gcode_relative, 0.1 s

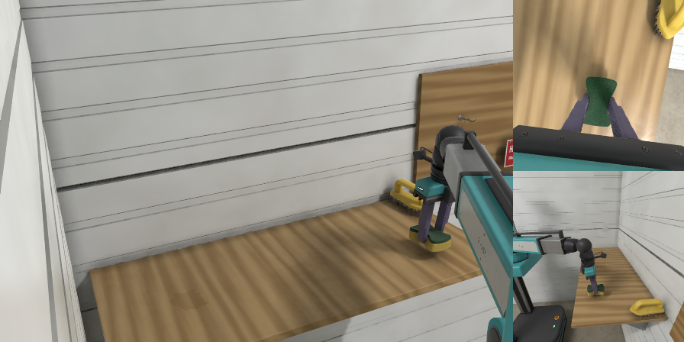R 660 -320 55, 17 1 -98, 1 -100 -1, 41. Camera -279 533 691, 87 -35 -34, -39 -92 -5

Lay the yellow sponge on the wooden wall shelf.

G91 G1 X-0.9 Y-5.6 Z-10.0 A0.0 B0.0 C0.0 S39.1
